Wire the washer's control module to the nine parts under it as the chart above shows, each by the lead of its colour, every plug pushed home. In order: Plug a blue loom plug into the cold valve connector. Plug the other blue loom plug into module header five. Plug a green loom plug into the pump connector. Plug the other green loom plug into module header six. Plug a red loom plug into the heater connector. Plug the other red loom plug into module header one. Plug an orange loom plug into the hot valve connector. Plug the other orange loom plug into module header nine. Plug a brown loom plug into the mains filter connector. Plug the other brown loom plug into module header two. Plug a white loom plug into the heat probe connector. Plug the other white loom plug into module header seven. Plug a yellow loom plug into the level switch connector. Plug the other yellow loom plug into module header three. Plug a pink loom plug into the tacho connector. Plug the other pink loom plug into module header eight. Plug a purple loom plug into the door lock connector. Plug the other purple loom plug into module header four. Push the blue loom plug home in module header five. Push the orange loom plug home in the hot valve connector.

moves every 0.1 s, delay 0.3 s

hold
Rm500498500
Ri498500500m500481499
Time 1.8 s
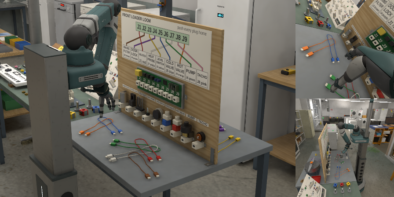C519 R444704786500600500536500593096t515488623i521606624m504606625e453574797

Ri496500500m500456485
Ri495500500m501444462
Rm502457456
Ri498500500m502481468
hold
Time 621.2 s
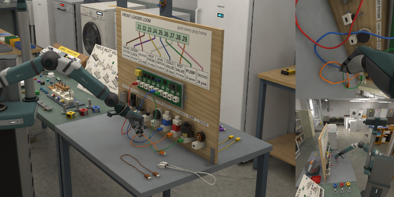C519 R488732780528587458583500556000t515542625i516553626m506544569e379635782

R505471487500502500500
R506471486500502500500
R506472485500502500500
R507472485500502500500
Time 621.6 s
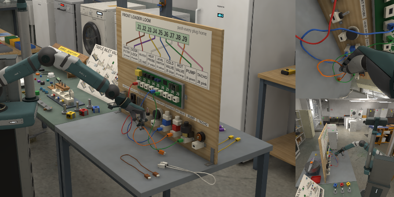C519 R490720775527587458585500553000t515542625i516553626m506544569e376629780

R508473485500502500500
R508473485500502500500
R508473485500502500500
R507471486500502500500
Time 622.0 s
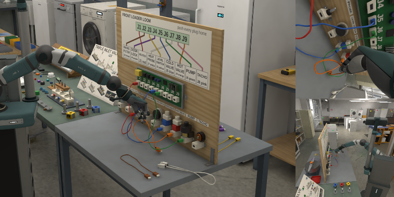C519 R492709769526587457586500551000t515542625i516553626m506544569e374627778

R506471487500502500500
R504470489
R503470491500501500500
R502468492500501500500
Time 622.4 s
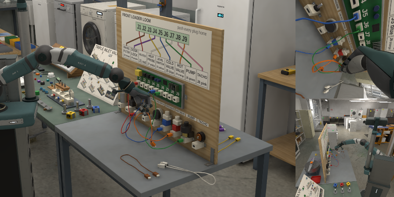C519 R496696762524587456588500548000t515542625i516553626m506544569e374627776

R502468493500501500500
R501468494
R500470495500501500500
R500471496
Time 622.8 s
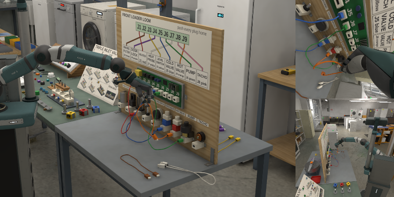C519 R497684759523587456589500546000t515542625i516553626m506544569e373626775

R501475496
R500485497
hold
hold
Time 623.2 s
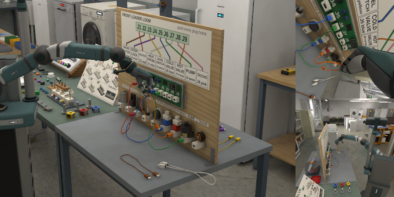C519 R497669756522587455589500545000t515542625i516553626m506544569e374626774

hold
hold
hold
R500499500
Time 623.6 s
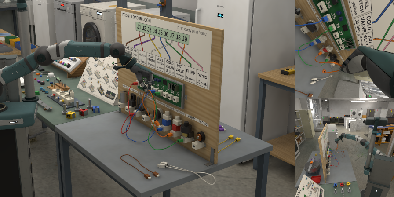C519 R498665756522587455589500545000t515542625i516553626m506544569e374627773

hold
hold
hold
R488501503496496502500
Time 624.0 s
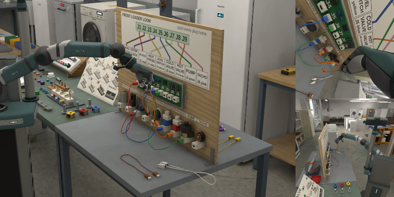C519 R498665755522587455589500545000t515542625i516553626m506544569e374627773

R476502506492491504500
R468501509490488505500
R467502510489486506500
R468505511488485507500
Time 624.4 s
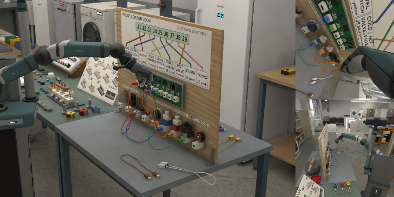C519 R497666756522586455589501546000t515542625i516553626m506544569e372625774

R469506511488484507500
R470506513488483508500
R473506514489483508500
R476508515489482507500
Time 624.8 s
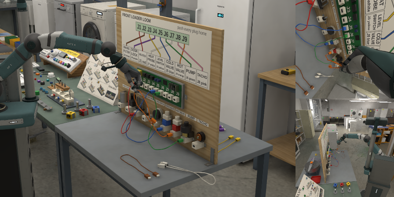C519 R483667760526579445576518562000t515542625i516553626m506544569e361611777

R477509515489482507500
R479509515490482507500
R480509516490481507500
R481509516490481507500
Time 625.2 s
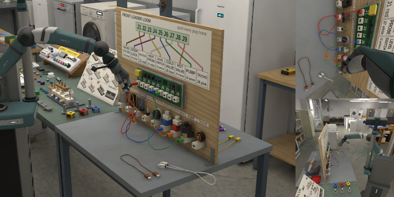C519 R471670766534572439554538575000t515542625i516553626m506544569e354604779

R480508516491481507500
R480509516491481507500
R480510516491481506500
R480511516492481506500
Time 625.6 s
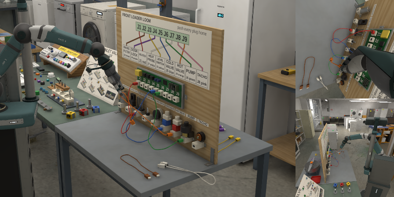C519 R463674772544567440527554580000t515543625i516554626m506544569e349601782

R480512516492481507500
R480514516492480507500
R480515517492480508500
R480517517493480508500
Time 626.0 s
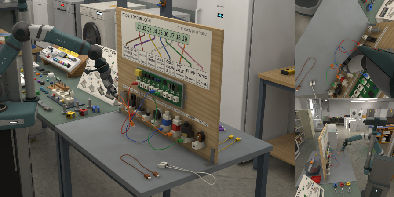C519 R457680779555563445499566575000t516545625i516557627m506544569e347599784

R482519516493480508500
R482521515494481507500
R482523513495484507500
R485527509496488506500
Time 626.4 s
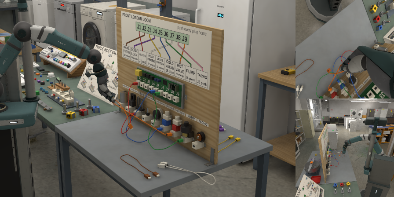C519 R453689785564564456471572563000t516545625i516556627m506544569e348600786

R488530505498492504500
R487530501499496503500
R486529497499498502500
R484529493500500502500
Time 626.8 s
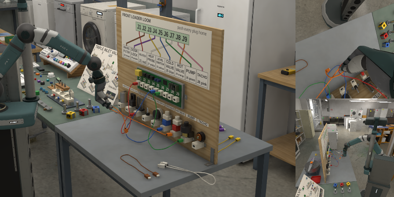C519 R449700789567567468450573547000t516544625i516555626m506544569e351603787

R482527490500502501500
R479526488500503501500
R477526488500504501500
R478525487500504501500
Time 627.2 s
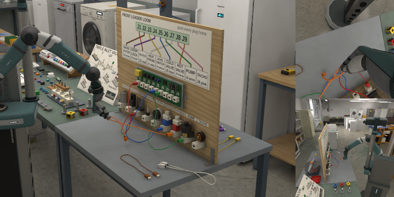C519 R446712789567568470446572543000t516544625i516554626m506544569e355605787

R477524485500504501500
R475523484500504500500
R473523484500505500500
R473521485500505501500
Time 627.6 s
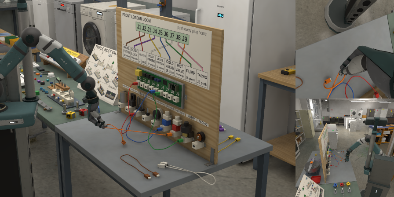C519 R439725783566568468448572545000t510532627i517546624m506544569e357607786

R484517485500504500500
R493512491
Rt504508498i500499500
Rt504506498m500500501
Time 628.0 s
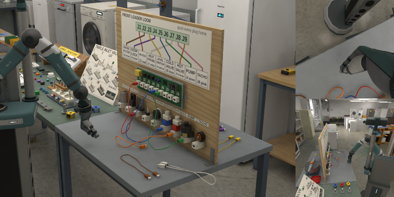C519 R429735776564568464450572548000t511540625i517548624m506544569e358608783

Rt504505498i500499500
R500500499t504504498i501500500m500500502
Rt504503499i500502500m500500503
Rt504503499m500500503
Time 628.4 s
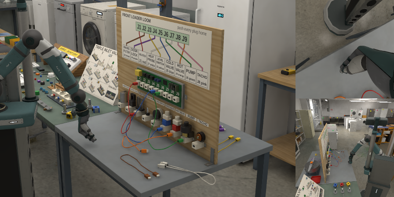C519 R427738774563568463451572549000t511541625i517549625m506544569e359609782

Rt503503499i499504501m500500503
Rt503503499i500504501
Ri500505501
Ri500504501m500500501
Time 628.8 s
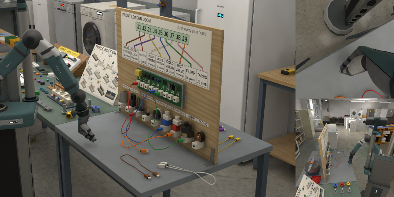C519 R427738774563568463451572549000t511539625i518548625m506544571e359609782

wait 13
Ri500505501
hold
Rt502503499
hold
hold
Rt502503499i500503501
hold
Rt502503499i500503500m500500499
Rt502505498i500499499m500500498
R500494500t502504499i501500499
R500481500t502496500i500508501m500500499
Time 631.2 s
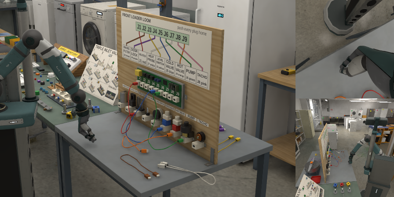C519 R427738774563568463451572549000t512539624i518550625m506544574e359609782

R500469500501504500500t502486501i499519502m500500501
R501461500503513499500t501482500i498525502m500500502
R502462500505521498500t501486500i498518499
R503474500506525498500i498508498
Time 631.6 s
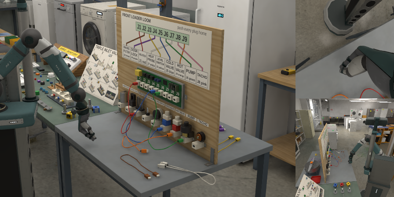C519 R427736774563568463451572549000t512539624i519549625m506544572e357607782

R503484499507527497500t501498500
R504488499507528497500
R503488499508529497500t500501500
R503489499508528497500i499499500
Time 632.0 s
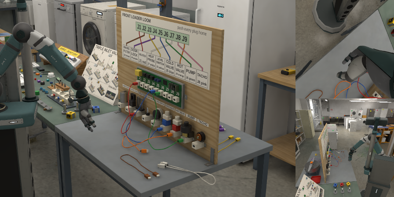C519 R427720773553569451469570565020t514522624i517571626m506544574e349600782

R503489499508528497500
R503488498508528497500t500501500
R503488498508528497500
R503489498509528497500
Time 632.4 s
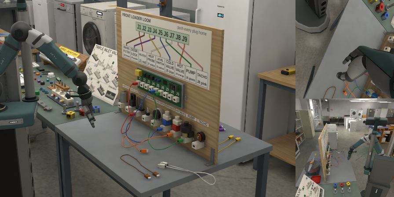C519 R428715773536573441498563578020t515522624i516571625m506544574e347599782

R503489498509528497500
R503489498509527497500
R503488497509527497500
R503488497510527497500
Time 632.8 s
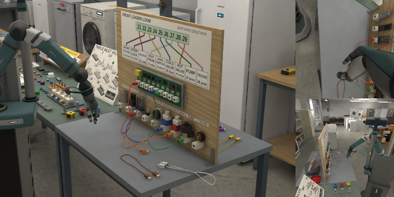C519 R429710772511580441539551577019t515523624i515571625m506544574e345598781

R503489497510528497500
R502489496510528497500
R501489495510527496500
R501489496510527496500
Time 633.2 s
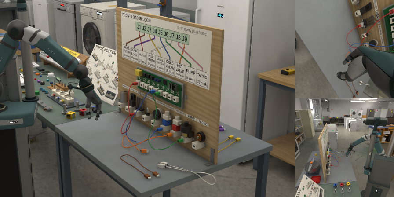C519 R429705771493588452570539560019t515524624i515571625m506544574e343597780

R501489496511527496500
R502489495511527496500
R501489495511526496500
R500489496511526496500
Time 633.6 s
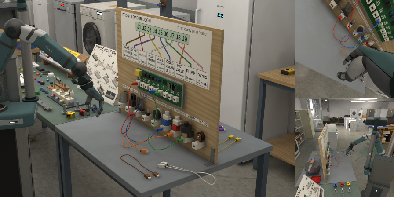C519 R429701770482594472591527531018t515524624i515571625m506544574e340595779

R500489496512527496500
R500489495512526496500
R500490495512526496500
R500489495512526496500
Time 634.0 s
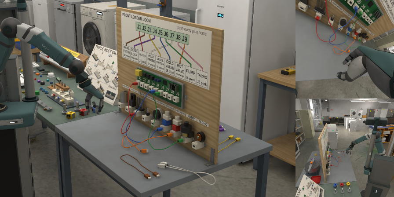C519 R430697769481598493598519501018t515524624i515571625m506544574e336594778

R499490495511523496500
R499493496509519496500
R499495498507513497500
R500497499503506499500
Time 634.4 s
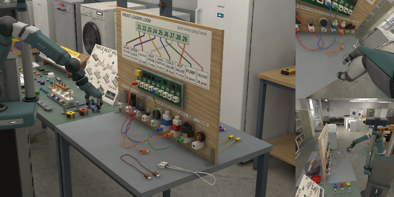C519 R430691768491598520591516461018t515524624i515571625m506544574e332592777

hold
hold
hold
B503500502
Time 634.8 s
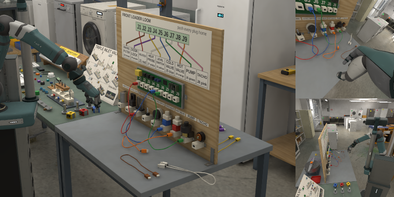C519 R431689768500595531582517446018t515524624i515571625m506544574e329591778

B509500505
B516500510
B523500514
B531501518
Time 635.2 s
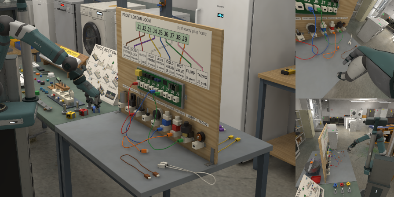C519 R431689768500595530582518446018t515524624i515571625m506544574e329591777

B538501522
B544501525
B549501527
R500500501 B554502532
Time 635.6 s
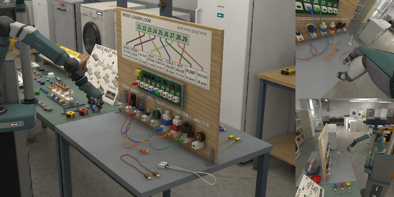C519 R434689763498595530585517450018t515524624i515571625m506544574e332591769

B559502535
B563502536
B566502538
B569503541
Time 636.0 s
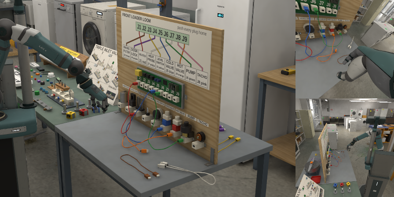C519 R441689754495595530589517458018t515524624i515571625m506544574e338591751

B571503542
B571503541
B572503541
B571503541
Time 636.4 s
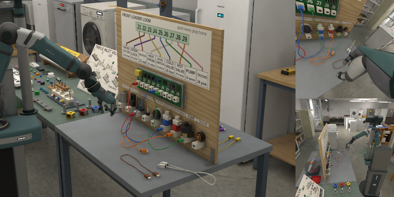C519 R449689744492595529593518468018t515524624i515571625m506544574e349591728

B570503540
B568503539
B564502537
B561502535
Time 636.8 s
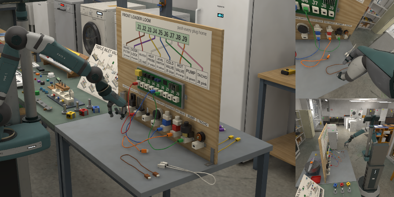C519 R462689733489595528596518480018t515524624i515571625m506544574e364591704

B557502534
B553502532
B547502527
B541501523
